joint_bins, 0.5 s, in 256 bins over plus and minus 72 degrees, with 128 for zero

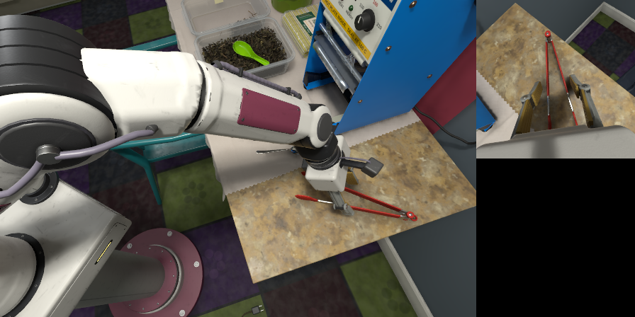R joints -49 58 76 134 -28 77, 572 491 43, 52 8 -85, 16 -99 0, 68. Camera 464 226 638, -26 35 -90, 88 46 -8

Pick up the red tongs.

129 131 126 127 129 129 120
